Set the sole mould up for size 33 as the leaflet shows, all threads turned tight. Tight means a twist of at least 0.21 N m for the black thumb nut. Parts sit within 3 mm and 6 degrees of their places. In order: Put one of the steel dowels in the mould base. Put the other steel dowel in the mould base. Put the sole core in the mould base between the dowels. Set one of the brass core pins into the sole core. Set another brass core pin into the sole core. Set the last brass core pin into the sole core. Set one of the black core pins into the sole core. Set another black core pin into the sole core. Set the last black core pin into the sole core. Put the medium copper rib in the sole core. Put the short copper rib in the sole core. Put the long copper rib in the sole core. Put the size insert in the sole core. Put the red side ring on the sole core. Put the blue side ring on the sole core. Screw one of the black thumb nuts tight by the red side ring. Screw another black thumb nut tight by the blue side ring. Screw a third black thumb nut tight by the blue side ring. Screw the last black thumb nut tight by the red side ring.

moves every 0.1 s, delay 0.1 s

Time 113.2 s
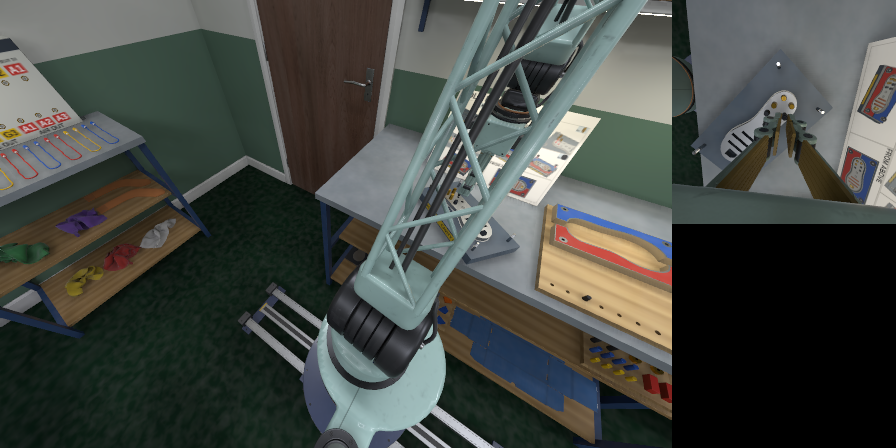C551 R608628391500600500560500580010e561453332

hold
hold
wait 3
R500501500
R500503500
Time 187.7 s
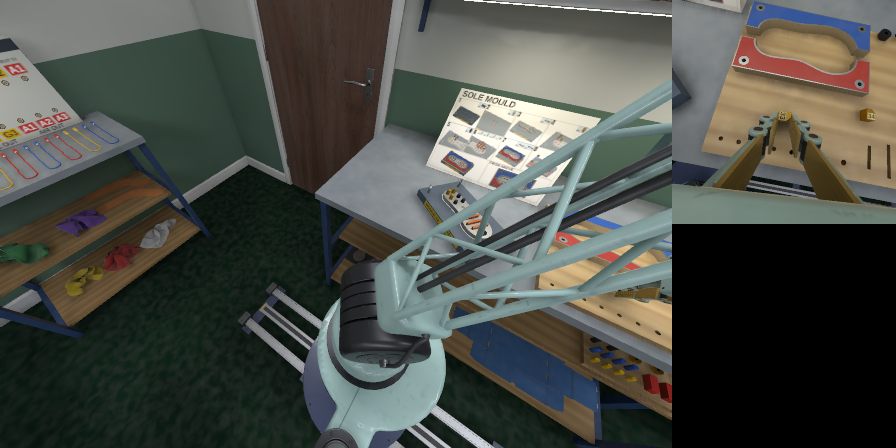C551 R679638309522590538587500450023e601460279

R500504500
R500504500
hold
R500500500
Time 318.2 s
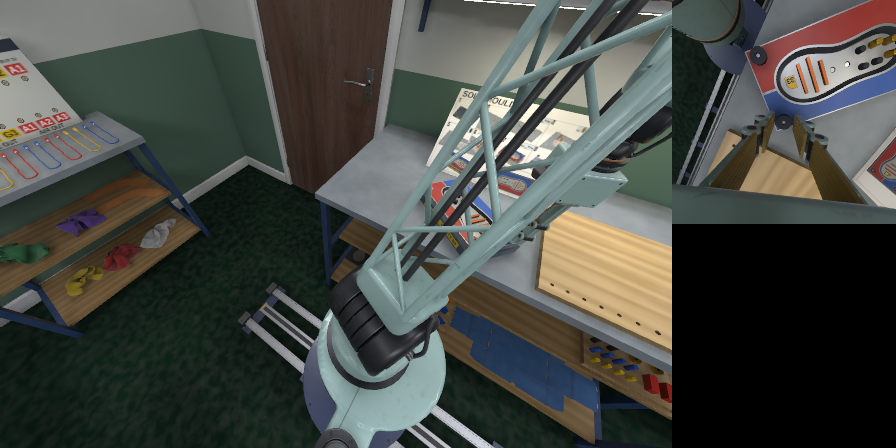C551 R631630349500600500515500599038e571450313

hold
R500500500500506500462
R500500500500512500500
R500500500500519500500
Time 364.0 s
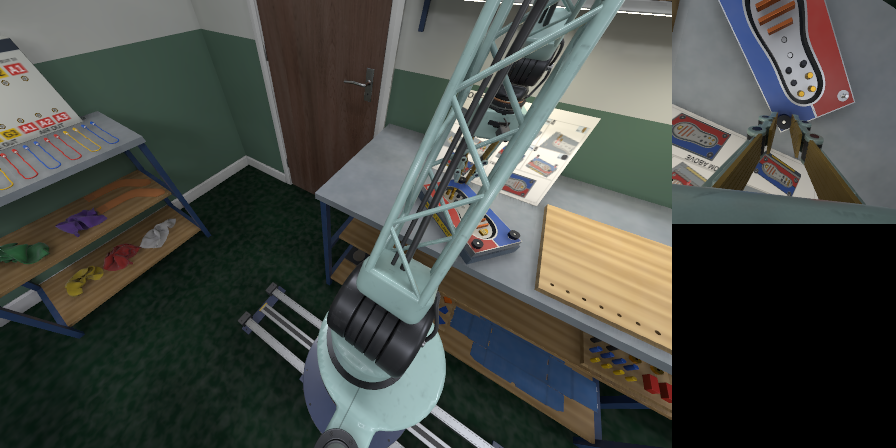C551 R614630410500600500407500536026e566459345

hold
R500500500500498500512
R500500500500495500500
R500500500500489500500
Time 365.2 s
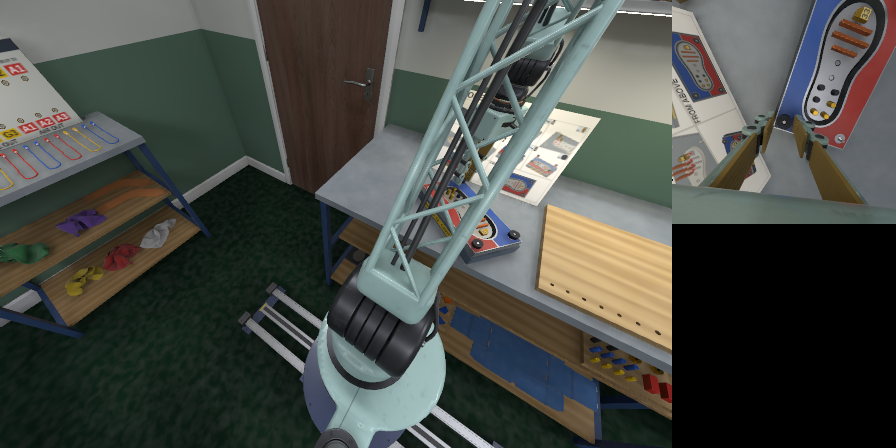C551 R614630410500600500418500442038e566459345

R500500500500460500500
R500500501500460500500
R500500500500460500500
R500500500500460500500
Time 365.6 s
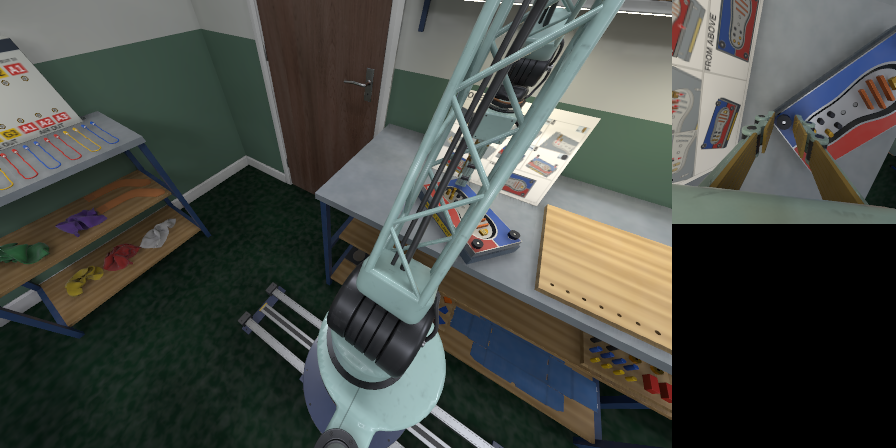C551 R614630410500600500467500406038e566459345

R500500500500460500500
R500500500500459500500
R500500500500459500500
R500500500500460500500
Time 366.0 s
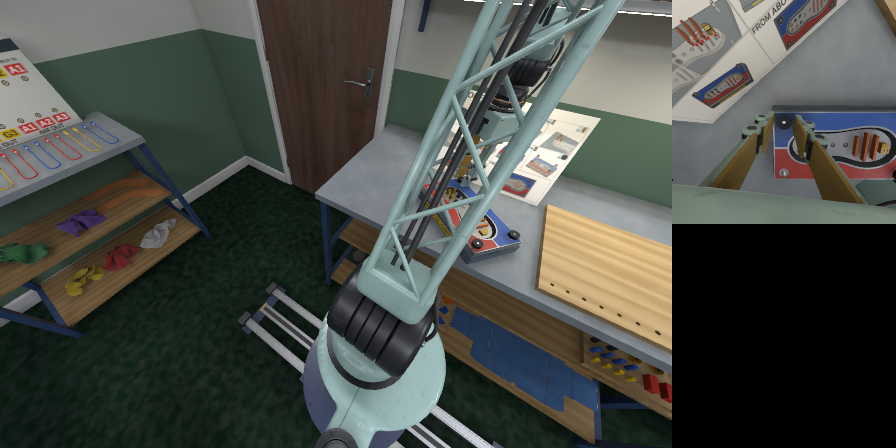C551 R614630410500600500528500404038e566459345

R500500500500460500500
R500500500500460500500
R500500500500460500500
R500500500500460500500
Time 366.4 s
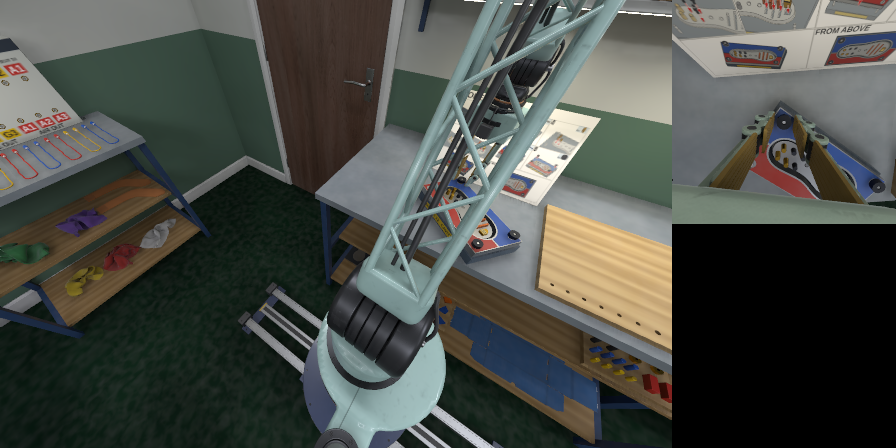C551 R614630410500600500579500438038e566459345

R500500500500460500500
R500500500500460500500
R500500500500460500500
R500500500500460500500
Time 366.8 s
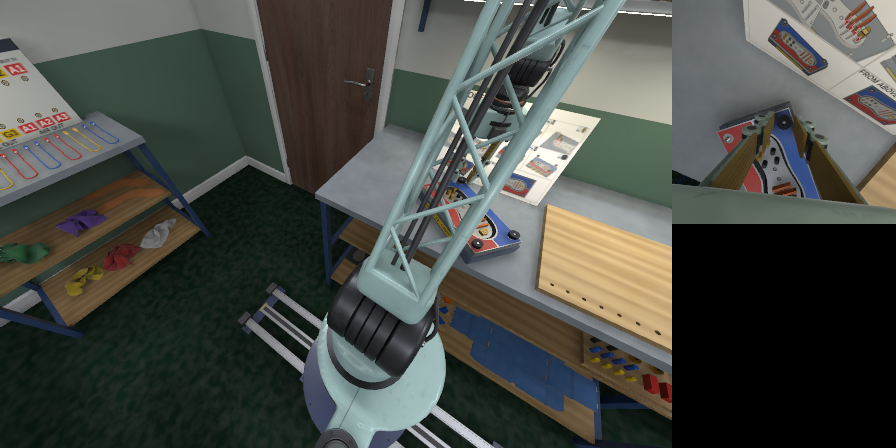C551 R614630410500600500600500495038e566459345

R500500500500460499500
R500500500500459499500
R500500500500460500500
R501500500500460500500
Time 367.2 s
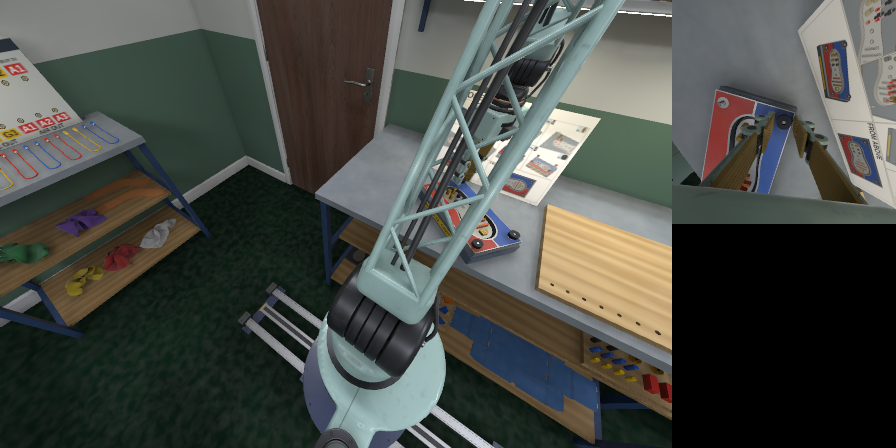C551 R614630410500600500584500555038e566459345

R500500500500460500500
R500500500500460500500
R500500500500460500500
R500500500500460500500
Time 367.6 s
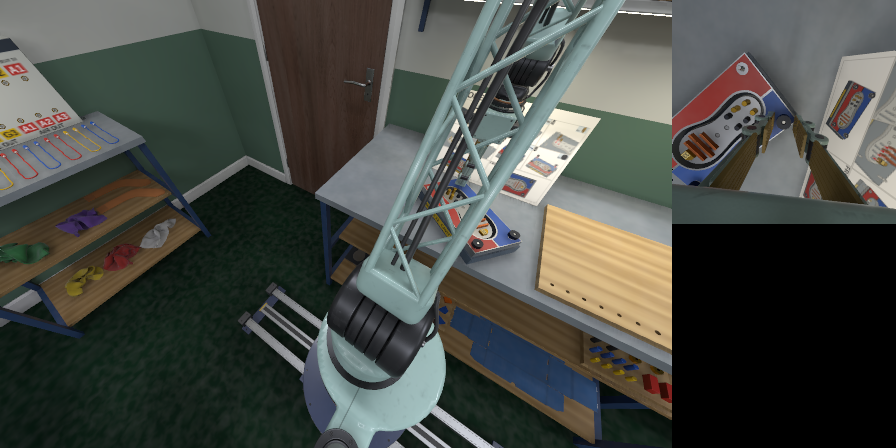C551 R614630410500600500537500593038e566459345

R500500500500460500500
R500500500500460500500
R500500500500460500500
R500500500500460500500
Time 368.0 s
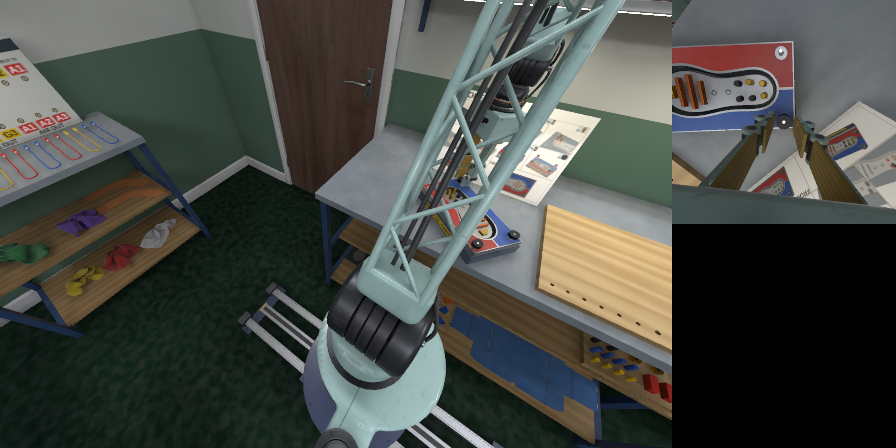C551 R614630410500600500476500597038e566459345

R500500500500466500500
R500500500500482500500
R500500500500495500500
hold
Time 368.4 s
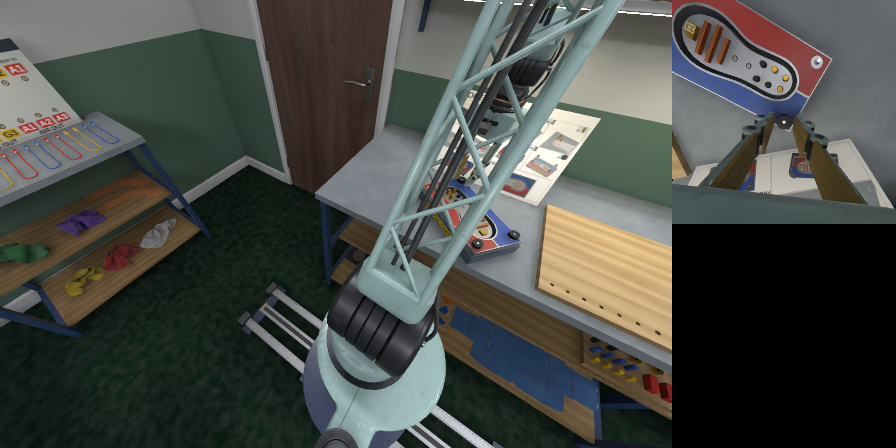C551 R614630410500600500440500580038e566459345

hold
R500500500500506500462
R500500500500512500500
R500500500500519500500
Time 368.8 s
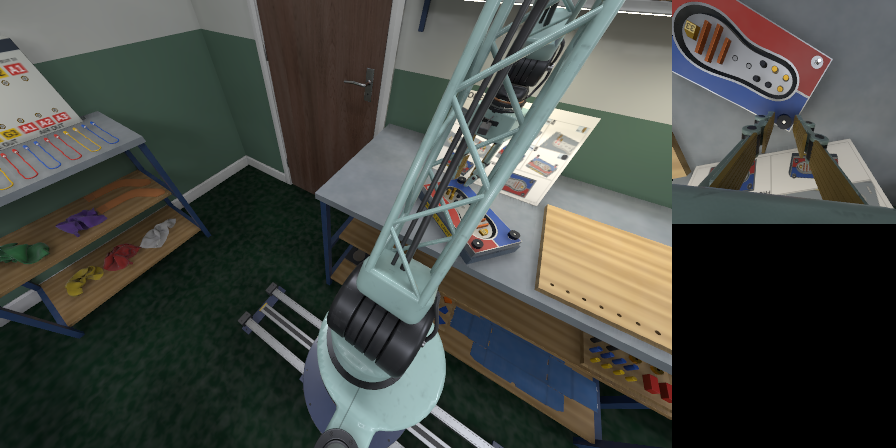C551 R614630410500600500445500584038e566459345

R500500500500525500500
R500500500500531500500
R500500500500537500500
R500500500500539500500
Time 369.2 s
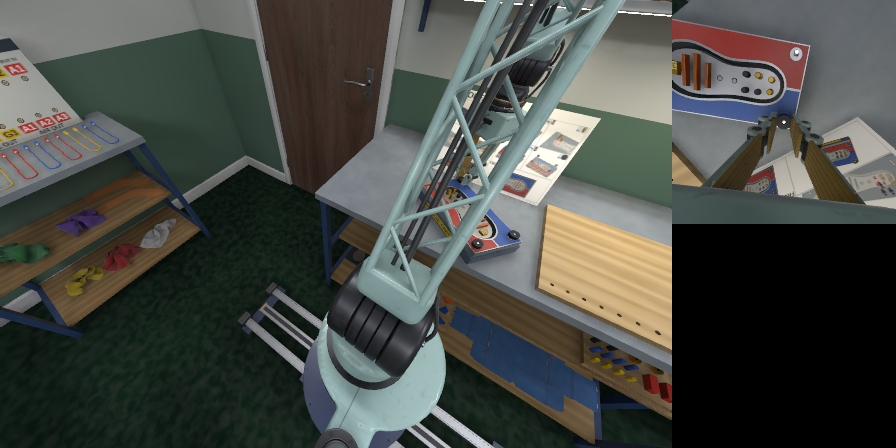C551 R614630410500600500484500599026e566459345

R500500500500539500500
R500500500500539500500
R500500500500540500500
R500500500500540500500
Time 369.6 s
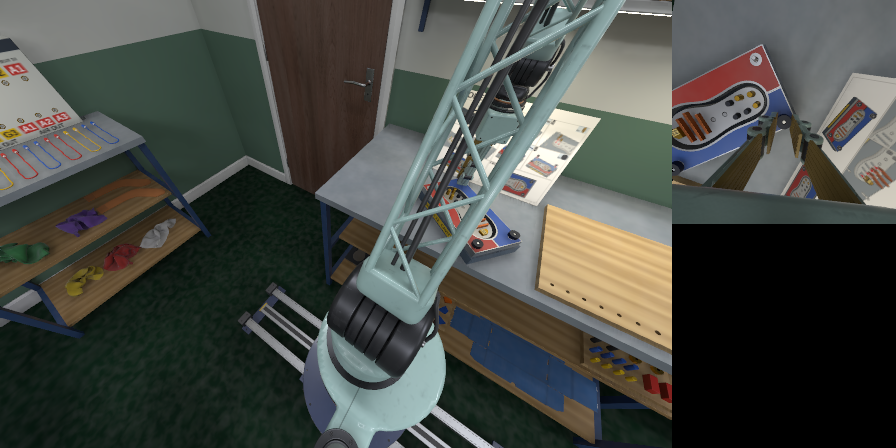C551 R614630410500600500543500590026e566459345

R500500500500540500500
R500500500500539500500
R500500500500539500500
R500500500500539500500
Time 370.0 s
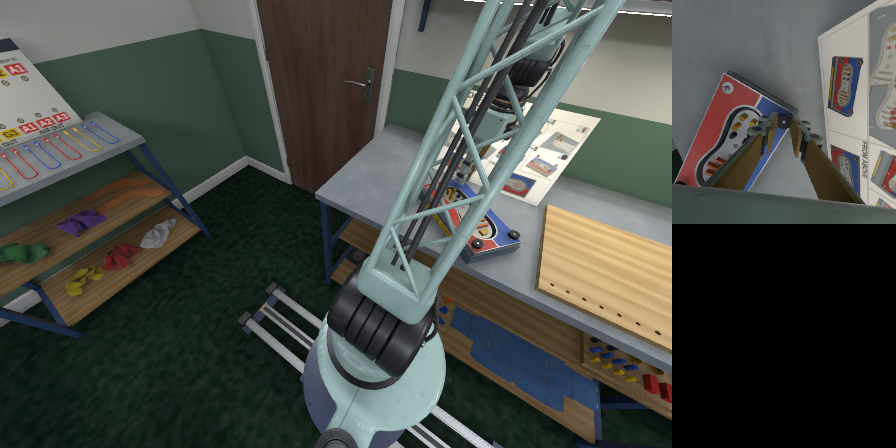C551 R614630410500600500587500549026e566459345

R500500501500540500500
R500500501500540500500
R500500501500539500500
R500500500500539500500
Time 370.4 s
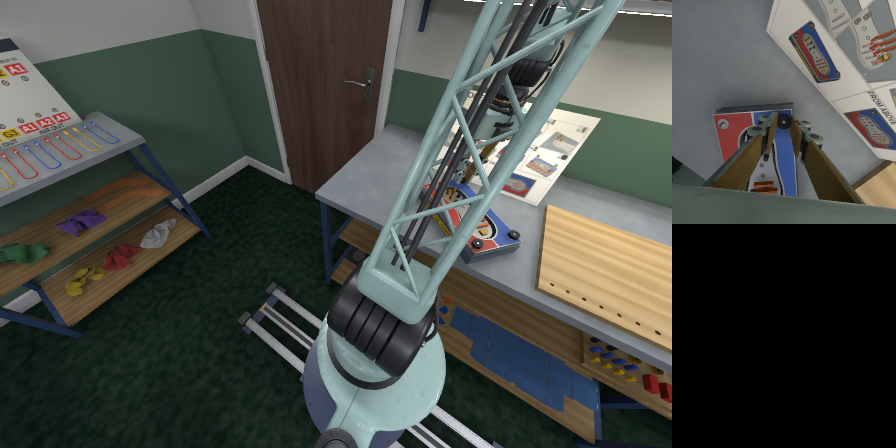C551 R614630410500600500600500490026e566459345

R500500500500540500500
R500500500500539500500
R500500501500539500500
R501500500500540500500
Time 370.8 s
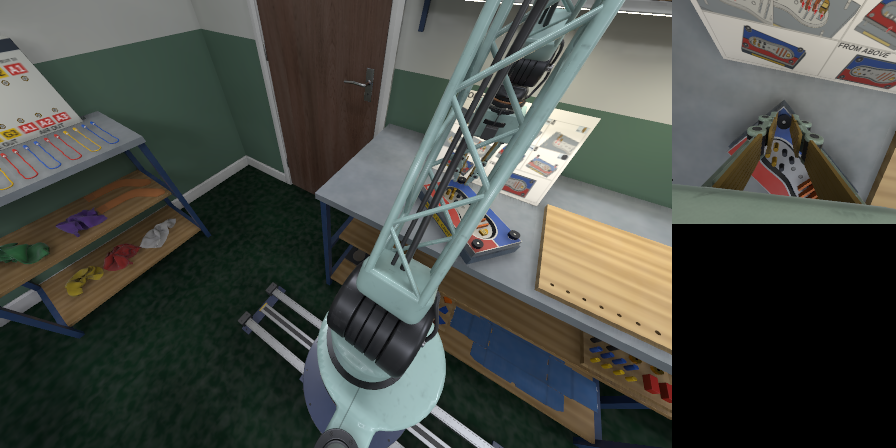C551 R614630410500600500577500436026e566459345

R501500500500540500500
R501500500500539500500
R501500500500539500500
R501500500500539500500
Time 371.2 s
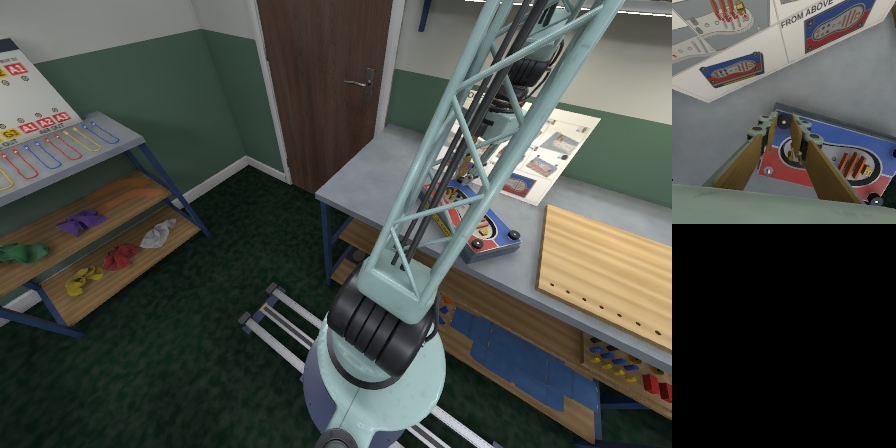C551 R614630410500600500526500403026e566459345

R501500500500540500500
R501500500500540500500
R501500500500539500500
R501500500500539500500
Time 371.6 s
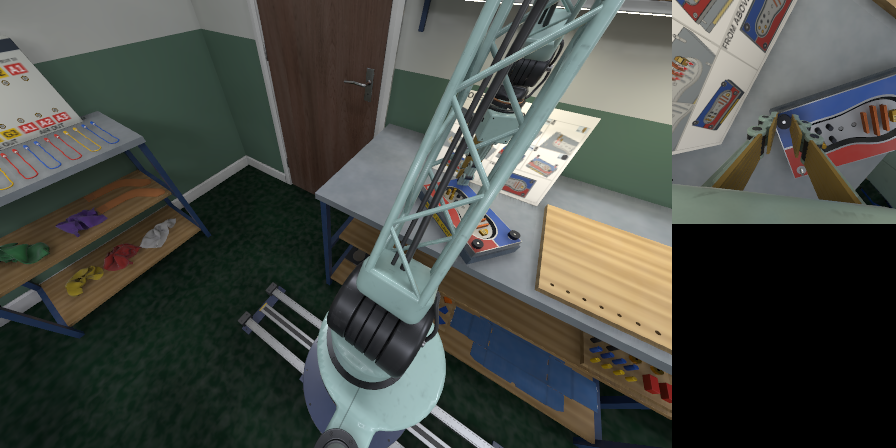C551 R614630410500600500466500406026e566459345

R501500500500539500500
R501500500500540500500
R500500500500534500500
R500500500500485500500
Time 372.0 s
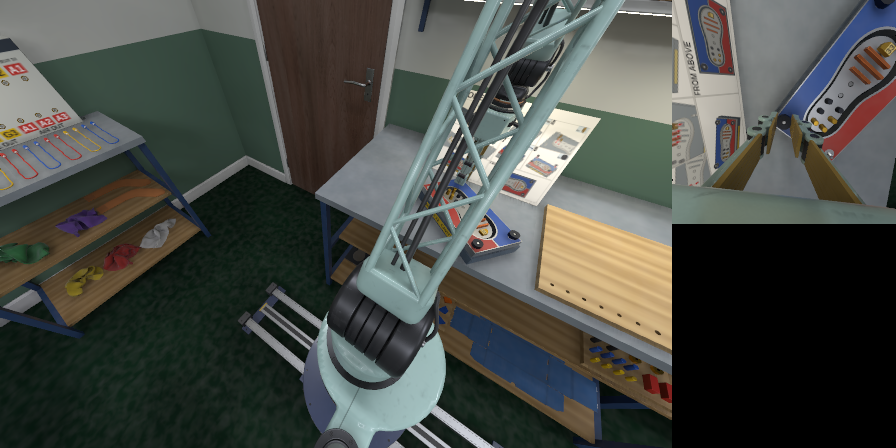C551 R614630410500600500420500440028e566460345

hold
R500500500
hold
hold
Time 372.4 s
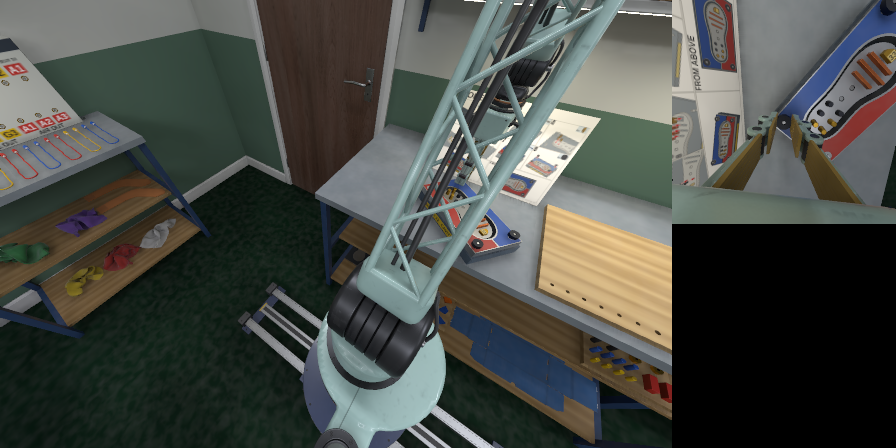C551 R614631410500600500434500425026e566460346

R500500500500500500522
hold
hold
hold
hold
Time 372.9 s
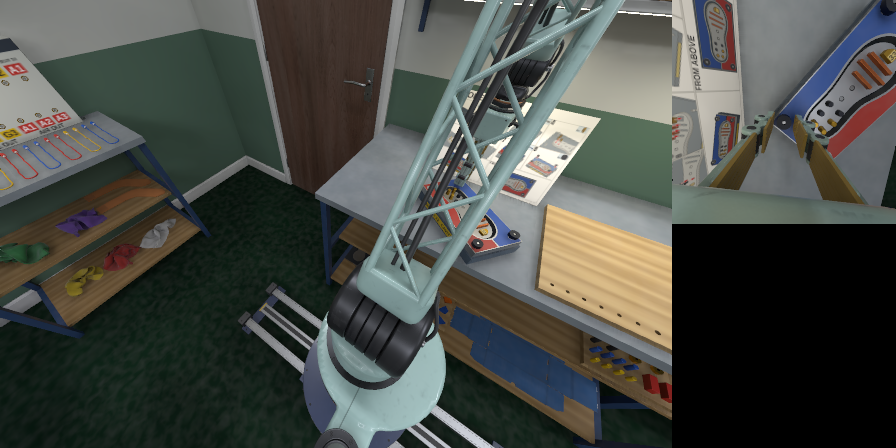C551 R614631410500600500434500425048e566460346

hold
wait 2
R500490500
R503480498500499500500
R518480491500493500500
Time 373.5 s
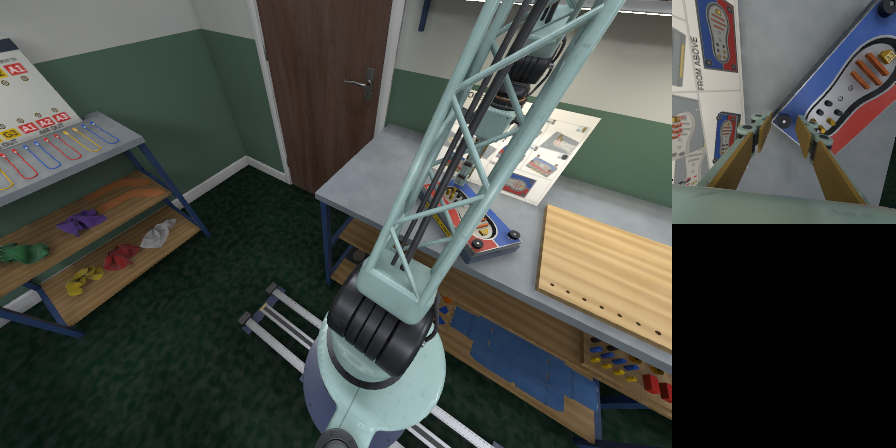C551 R614626410500600500434500425048e565458343

R534489484500487500500
R545496479500484500500
R547500477500483500500
R550503477500482499500
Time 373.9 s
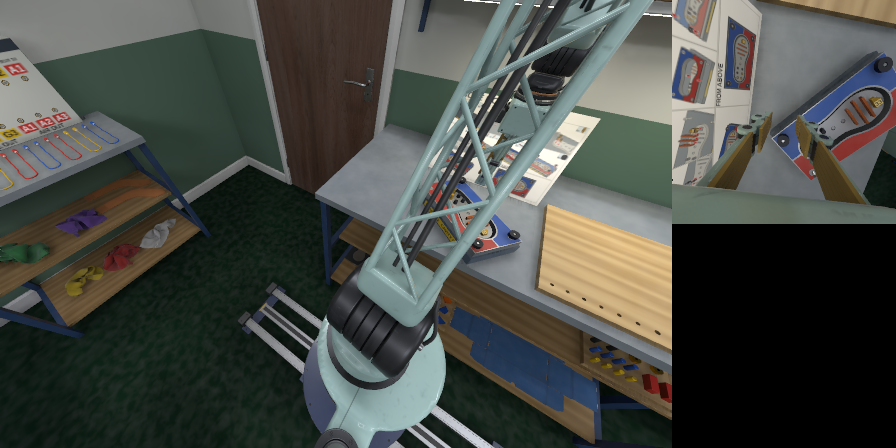C551 R631623402499600501453500412048e573458338

R549503476500482499500
R549502476499482498500
R549503476499482498500
R549503476499482498500
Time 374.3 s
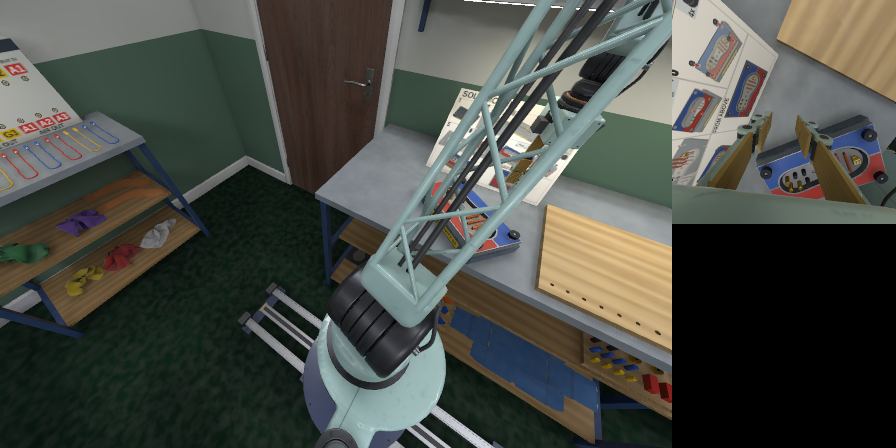C551 R653624392498600501479501402048e585462334

R549503476499482498500
R548503476499482498500
R549503476499482498500
R549502476500482498500
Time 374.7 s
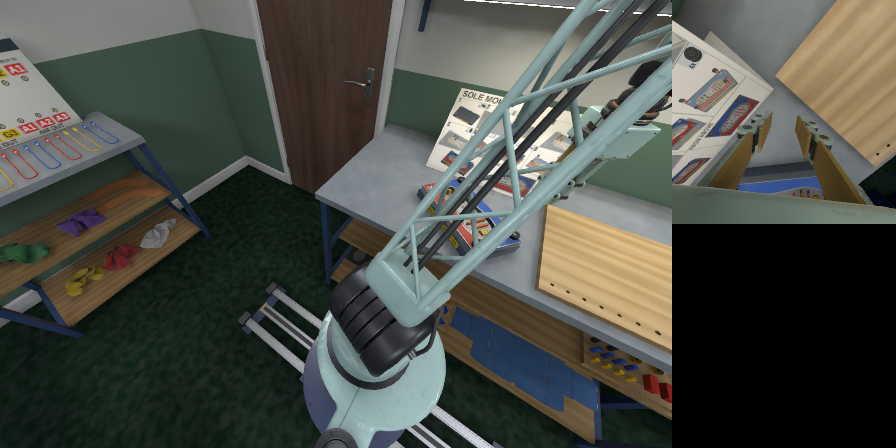C551 R674625381498600501506501400048e597467331

R549504477500482498500
R549503476499482498500
R549503476499482498500
R549503476499482498500
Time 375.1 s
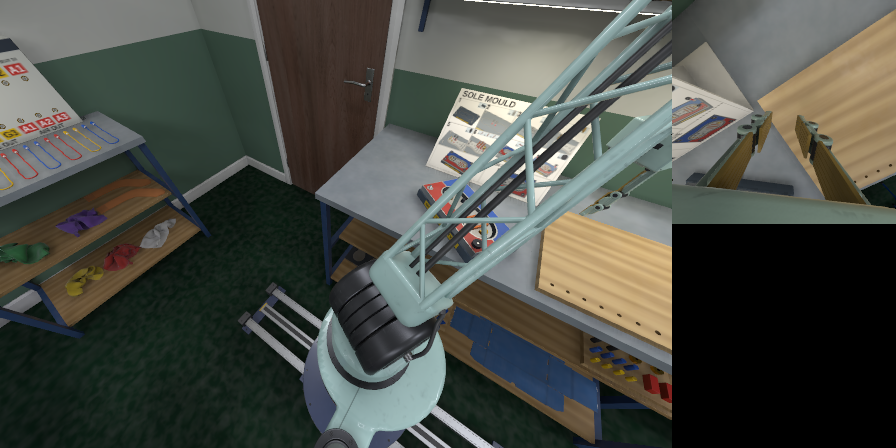C551 R695626371498600501534501406048e610474327

R549503476500482498500
R549504477500482498500
R549503476499482498500
R550503477499481498500
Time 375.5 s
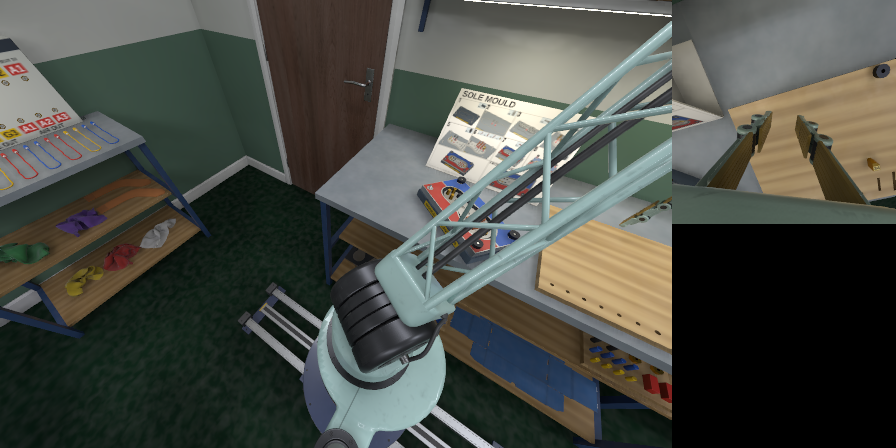C551 R716627361498600501558502419048e623483323

R549503476500482498500
R549503476500482498500
R549504477500482498500
R549504477500482498500
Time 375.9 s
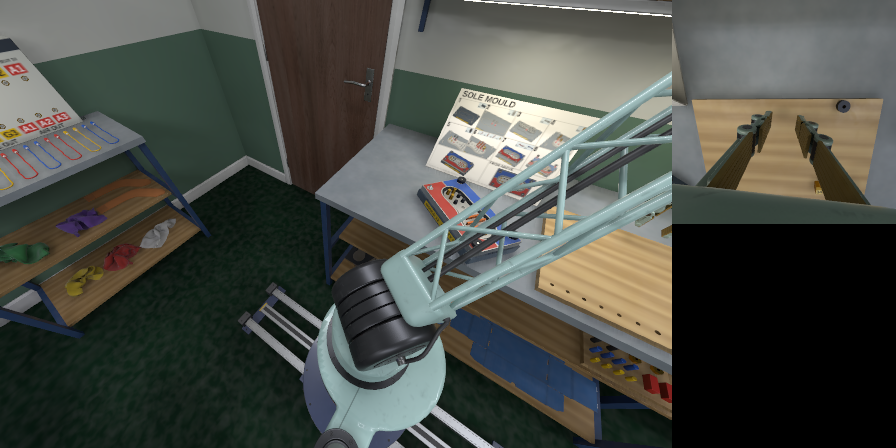C551 R737627351498600501579502438048e637495318

R549503476500482497500
R547503477500483497500
R543504479499484498500
R533507485499488498500
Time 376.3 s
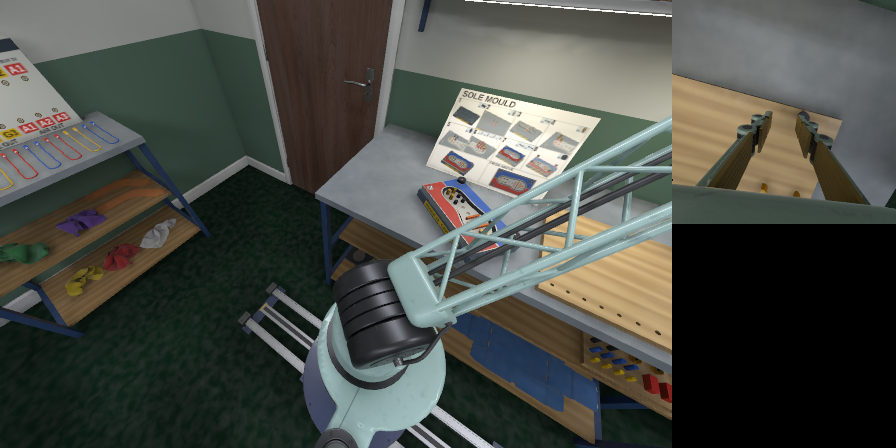C551 R758628341498600500592502461048e650509314

R520510491500493498500
R509506496
hold
hold
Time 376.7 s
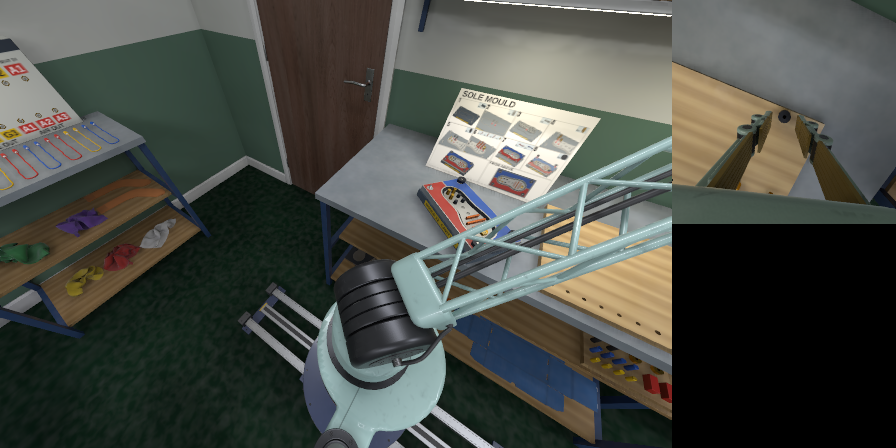C551 R763631339499600501594501467048e653514312

hold
hold
hold
hold
hold
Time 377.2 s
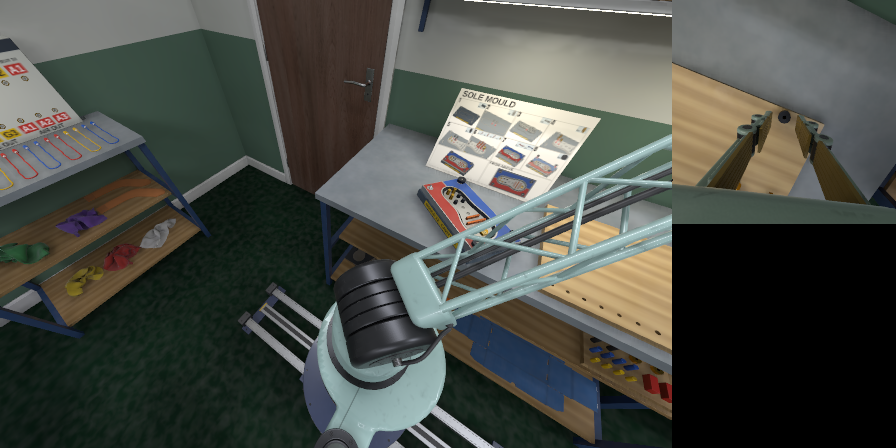C551 R763631339500600500594500467048e653513313

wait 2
R500506500
R500512500
R500516500
R500515499
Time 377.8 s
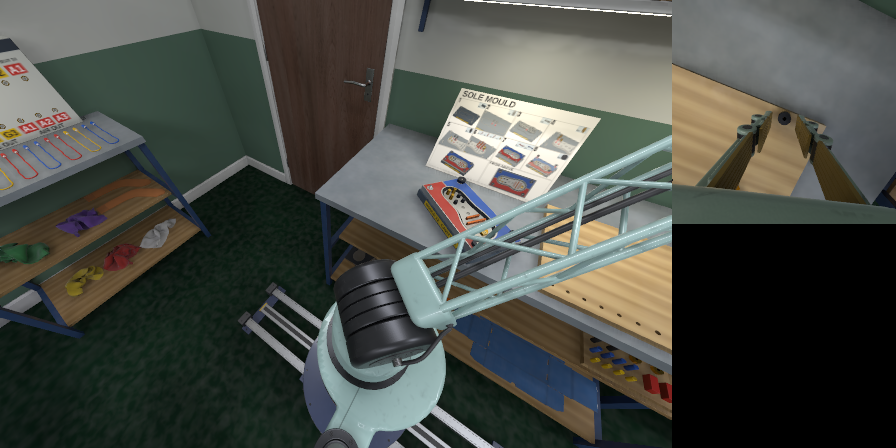C551 R763635339499600500594501467048e654515313

R501513500
R500511500
R500506500
R500502500
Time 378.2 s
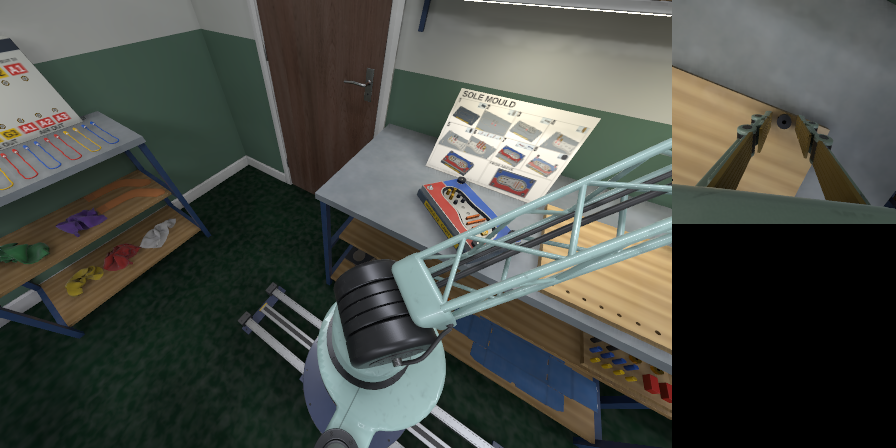C551 R763640339500600500594500467048e655517313

hold
hold
R500500500500499500460
R500500500500499500460
R500500500500500500460
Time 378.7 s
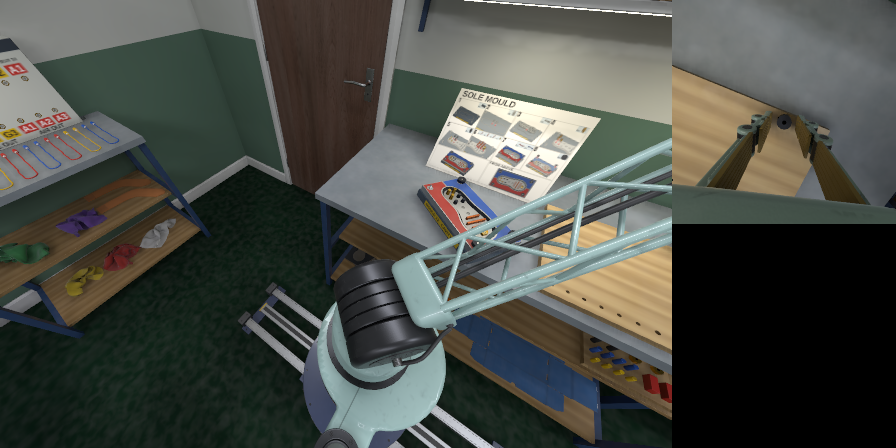C551 R763640339500600500595500468046e655517313

R500500500500500500460
R500500500500500500466
hold
hold
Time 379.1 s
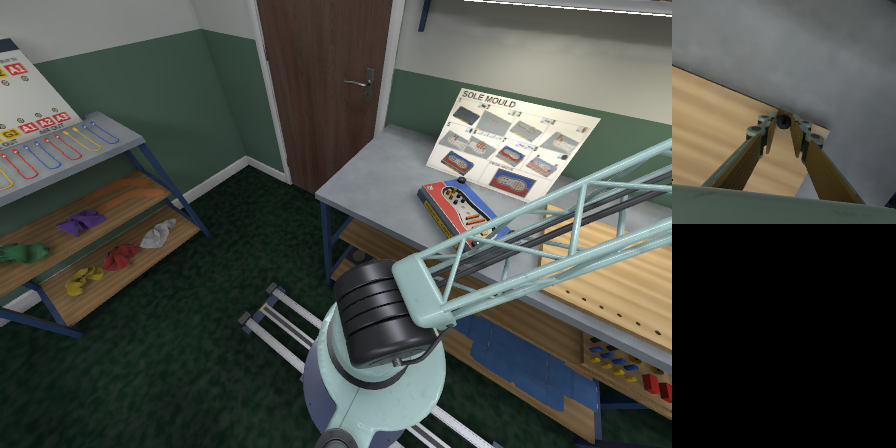C551 R763640339500600500595500468028e655517313

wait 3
R498490500
R493482502500498500500
R477482508500491500500
R461490515499485500500
R452494518499483500500
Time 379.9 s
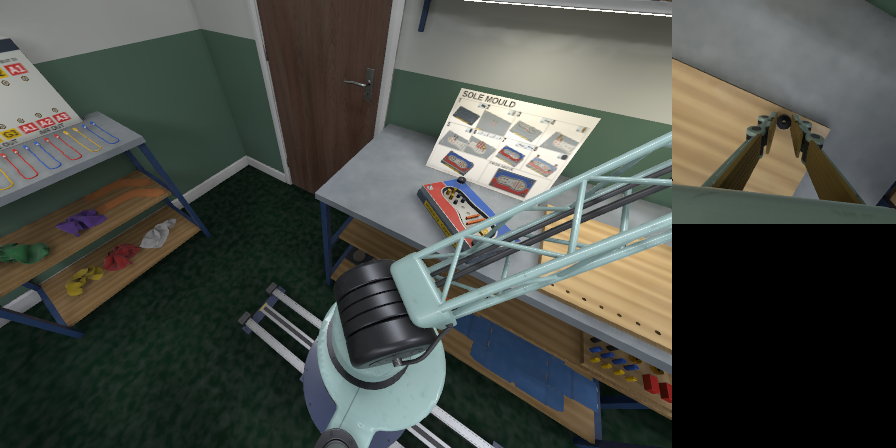C551 R756635341500600501597500476028e647506314

R449494518499482501500
R449496518500481502500
R449495518500482503500
R450495518500482503500
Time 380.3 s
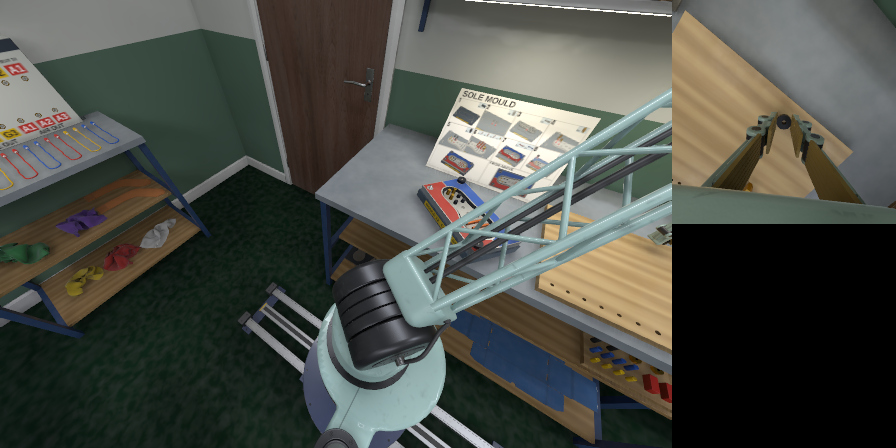C551 R734633349502600500600498504027e632490318

R450496519500481502500
R450496519500481502500
R450496518499482502500
R450496518499482503500
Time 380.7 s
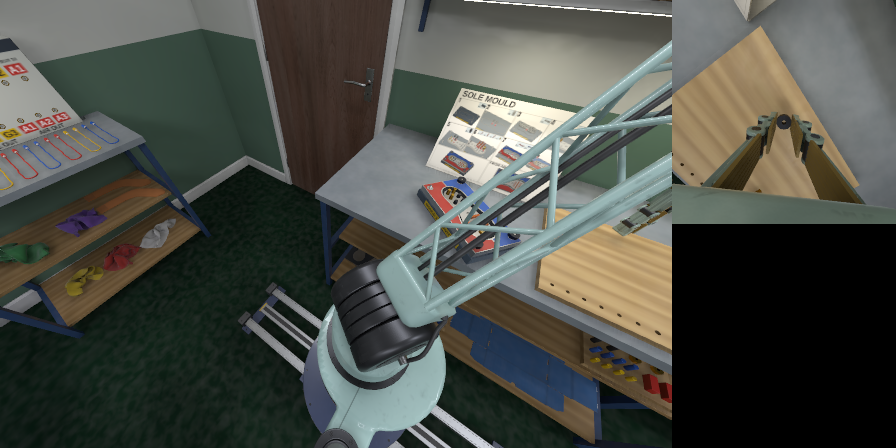C551 R712631357502600500595498532028e618478321

R450496519500481503500
R450495518500481502500
R449495518500482502500
R450496519500482502500
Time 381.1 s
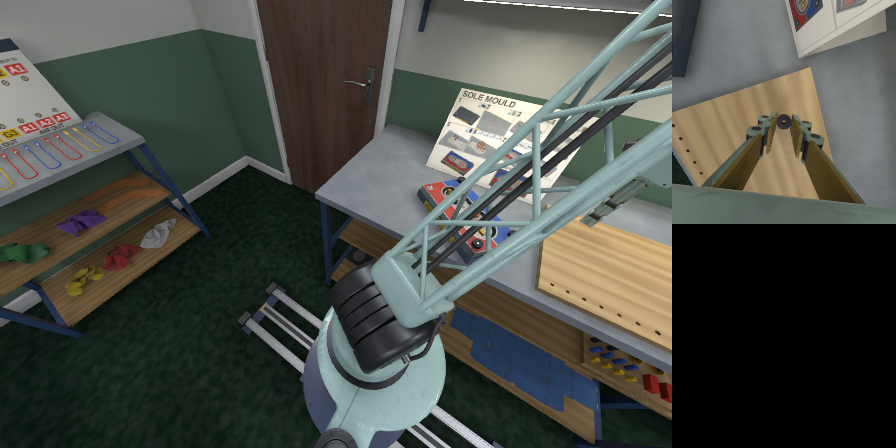C551 R690629365502600499582499557027e604469325

R450496519500482503500
R450496518500482503500
R450496518500481502500
R450496519501481502500
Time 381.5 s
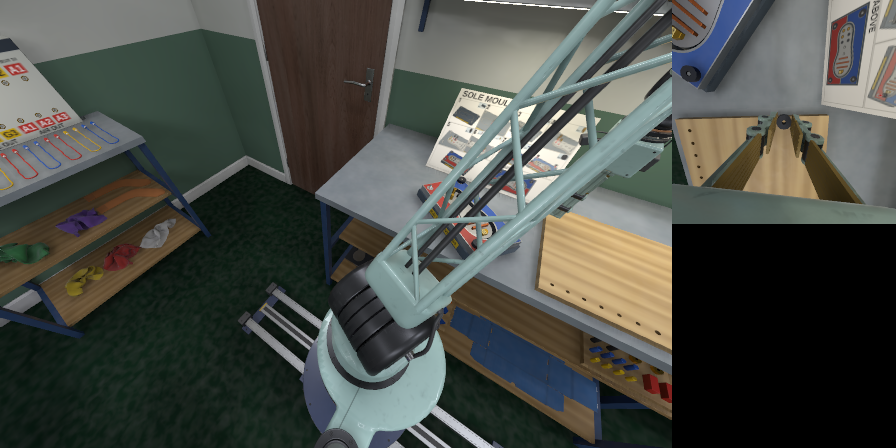C551 R667628372502600499563500578027e590462327

R450496519500482502500
R451496519500482502500
R450496519500481503500
R450496519501481503500
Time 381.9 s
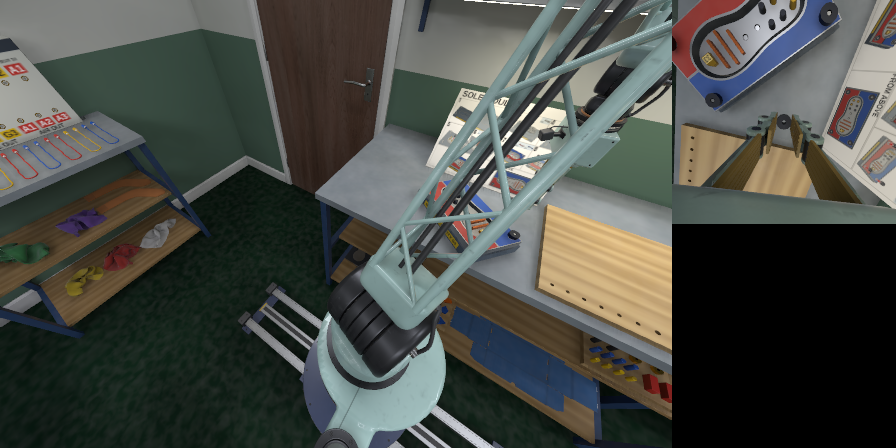C551 R645626380502600499538500592027e577457329

R450496520501482503500
R450496519500482502500
R450496519500482502500
R449496519501482503500
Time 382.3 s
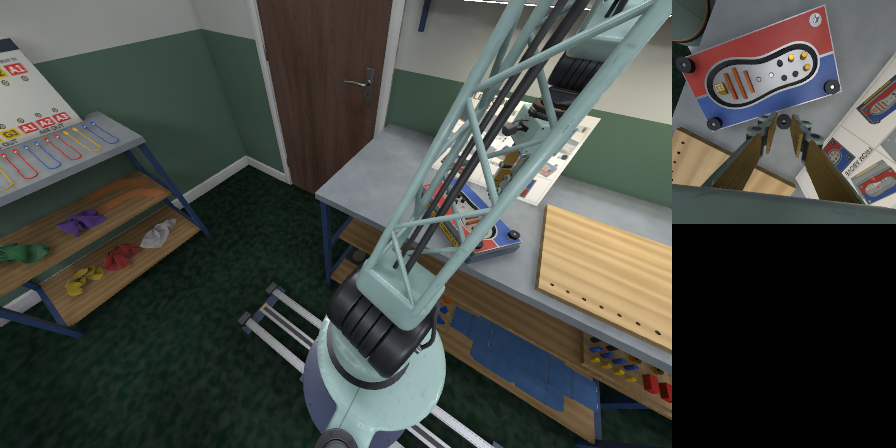C551 R623624388502600499511501599027e564453330

R450496520501481503500
R450496520501481503500
R450496519500482502500
R452497519500483502500
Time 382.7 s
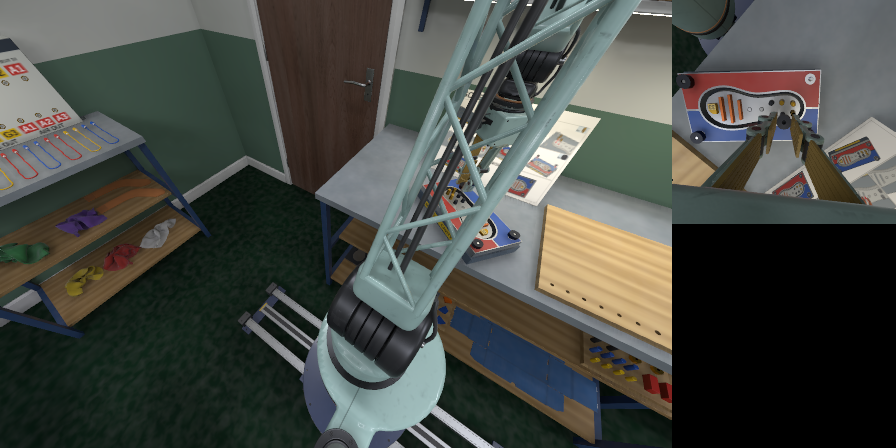C551 R601623396502600499482501598027e553450331

R455498518501484503500
R469505512501488503500
R484510507501493503500
R494509504
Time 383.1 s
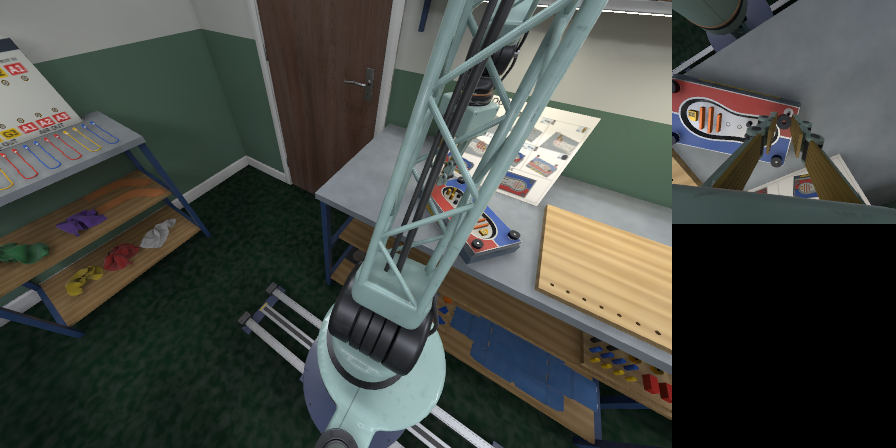C551 R585624401502600499462501593027e547450334

hold
hold
hold
hold
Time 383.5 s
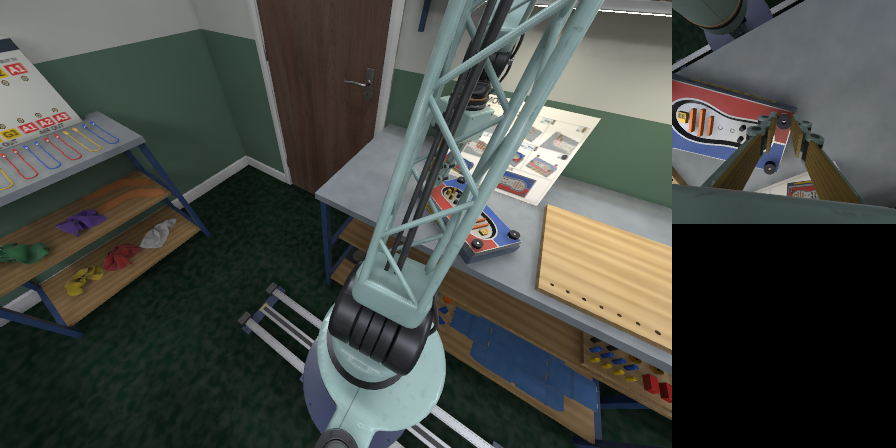C551 R584625402500600500461500592027e548450335

hold
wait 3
R500501500
R500503500
R500504500
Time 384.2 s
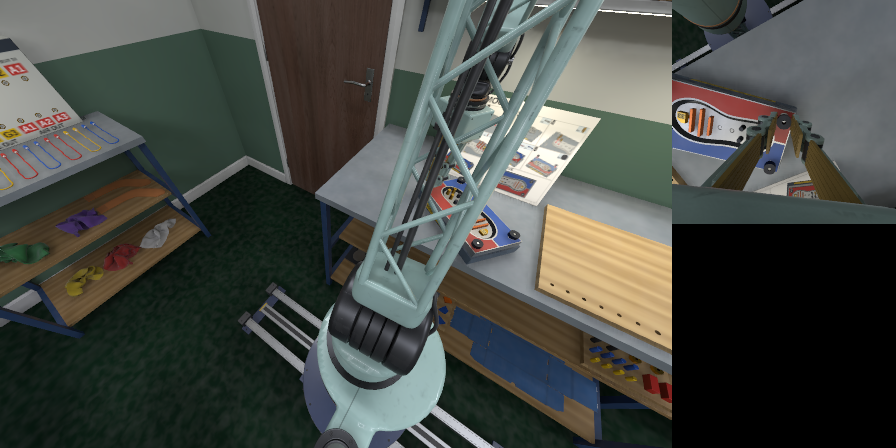C551 R584626402500600500461500592027e548451335

R500505500
R500505500
R500505500
R500505500
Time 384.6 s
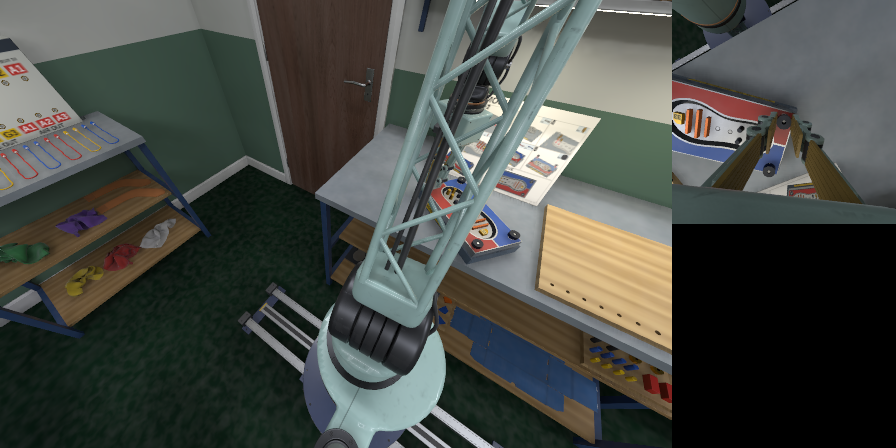C551 R584628402500600500461500592027e549451337

R500505500
R500505500
R500500500
hold
